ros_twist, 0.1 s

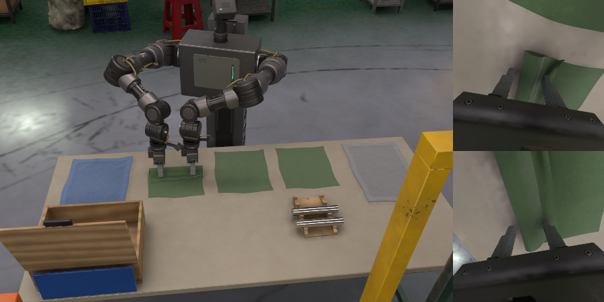R 551 -144 26, 0 0 -100, 95 31 0, 52. L 507 -16 25, 0 0 -100, 95 32 0, 52. Base. Camera 1856 409 1259, -76 -16 -63, -21 98 1

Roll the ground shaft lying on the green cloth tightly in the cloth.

right_twist: {linear: {x: 0.003, y: 0.002, z: -0.004}, angular: {x: 0.00, y: 0.00, z: 0.00}}
right_gripper: {position: 0.052}
left_twist: {linear: {x: 0.005, y: -0.002, z: -0.003}, angular: {x: 0.00, y: 0.00, z: 0.00}}
left_gripper: {position: 0.052}
cmd_vel: {linear: {x: 0.000, y: 0.000}, angular: {z: 0.00}}
